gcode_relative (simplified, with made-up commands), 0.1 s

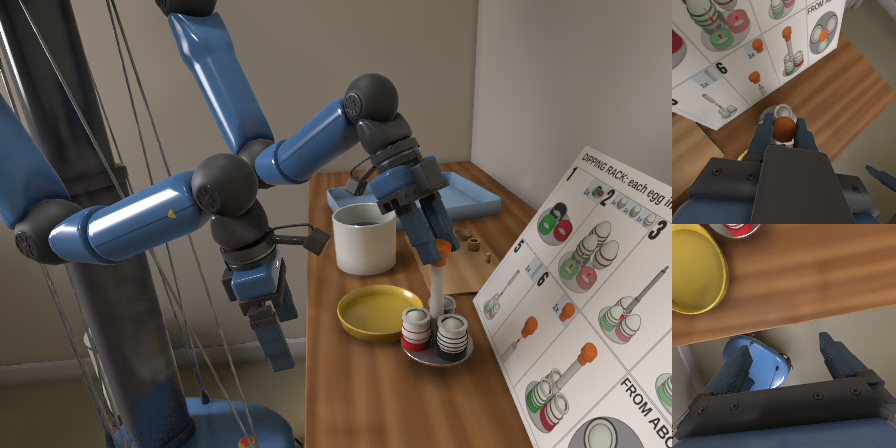R 535 -13 96, 13 14 -98, 69 -73 -1, 94. L 671 163 190, 52 -7 -85, -13 -99 0, 32. Base. Camera 934 -320 463, -63 67 -39, 75 66 -7

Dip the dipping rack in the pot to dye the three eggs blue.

T2 G91 G1 X-14.2 Y13.6 Z7.8 A0.1 B0.0 C1.4 S0.4
